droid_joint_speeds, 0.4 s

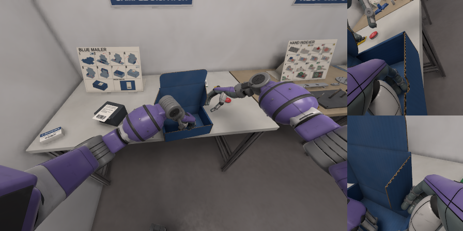R joints 83 27 -62 55 106 -63 -15, 592 -68 987, -35 46 -82, 79 61 1, 40, tips 15 19 124, 21 74 125, 4 75 126, -12 75 122. L joints 55 23 -47 95 40 -73 4, 491 29 881, -7 7 -99, -72 69 10, 57, tips 15 -11 124, 21 -83 125, 4 -83 125, -13 -83 122. Torso joints 490. Base. Head 12 47. Camera 130 17 1382, 67 14 -73, 21 -98 0

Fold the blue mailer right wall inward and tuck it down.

[0.01, -0.03, -0.02, 0.03, -0.04, -0.01, 0.00, 0.60, 0.000, 0.000, 0.000, 0.001, 0.001, 0.003, 0.000, 0.000, 0.000, 0.000, 0.000, 0.000, 0.00, 0.00, 0.00, 0.00, -0.01, 0.00, 0.01, 0.32, 0.000, 0.000, 0.000, 0.000, 0.000, 0.000, 0.000, 0.000, 0.000, 0.000, 0.000, 0.000, 0.000, 0.000, 0.000, 0.000, 0.00, 0.00]
